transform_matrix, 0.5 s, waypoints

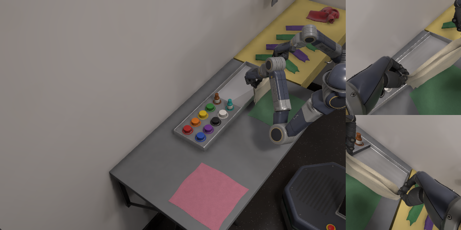R 476 -108 951, 0 5 -100, 100 4 1, 0, tips 12 43 122, 23 46 124, 5 56 123, -10 43 56, -22 42 51. L 489 102 951, 0 -5 -100, -99 12 -1, 0, tips 17 -48 123, 26 -57 127, 5 -38 118, -10 -43 56, -22 -42 51. Base. Camera -189 1314 2207, 51 -47 -72, -75 -65 -11
right matrix: -0.036 0.999 0.003 0.476 0.998 0.036 0.052 -0.108 0.052 0.005 -0.999 0.951; gripper: 0.000; thumb: 0.012 0.043 0.122; index: 0.023 0.046 0.124; middle: 0.005 0.056 0.123; ring: -0.010 0.043 0.056; little: -0.022 0.042 0.051
left matrix: -0.125 -0.992 0.000 0.489 -0.991 0.124 -0.050 0.102 0.050 -0.006 -0.999 0.951; gripper: 0.000; thumb: 0.017 -0.048 0.123; index: 0.026 -0.057 0.127; middle: 0.005 -0.038 0.118; ring: -0.010 -0.043 0.056; little: -0.022 -0.042 0.051
base: 0.000 0.000 0.000

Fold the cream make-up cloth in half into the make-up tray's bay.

right matrix: -0.045 0.999 0.002 0.491 0.998 0.045 0.053 -0.109 0.053 0.005 -0.999 0.937; thumb: 0.018 0.064 0.112; index: 0.019 0.034 0.119; middle: 0.005 0.050 0.120; little: -0.021 0.042 0.051
left matrix: -0.107 -0.994 -0.002 0.500 -0.993 0.107 -0.050 0.103 0.050 -0.003 -0.999 0.936; thumb: 0.020 -0.076 0.107; index: 0.019 -0.033 0.117; middle: 0.005 -0.036 0.117; ring: -0.011 -0.043 0.056; little: -0.021 -0.041 0.051
